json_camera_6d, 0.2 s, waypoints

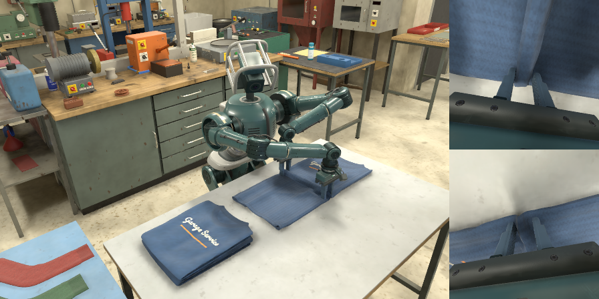R 436 191 1513, 5 88 47, -80 32 -52, 30. L 286 105 1684, 4 88 47, -79 32 -52, 30. Base. Camera 1724, -4 -88 -48
{"right": {"position": [0.436, 0.191, 1.513], "rotation": [0.604, 0.349, -0.716, -0.795, 0.320, -0.515], "gripper": 0.030}, "left": {"position": [0.286, 0.105, 1.684], "rotation": [0.606, 0.354, -0.712, -0.794, 0.316, -0.519], "gripper": 0.030}, "base": [0.000, 0.000, 0.000]}

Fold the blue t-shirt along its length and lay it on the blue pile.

{"right": {"position": [0.440, 0.191, 1.516], "rotation": [0.608, 0.355, -0.710, -0.793, 0.323, -0.517], "gripper": 0.022}, "left": {"position": [0.290, 0.104, 1.687], "rotation": [0.607, 0.354, -0.711, -0.793, 0.318, -0.519], "gripper": 0.022}, "base": [0.000, 0.000, 0.000]}
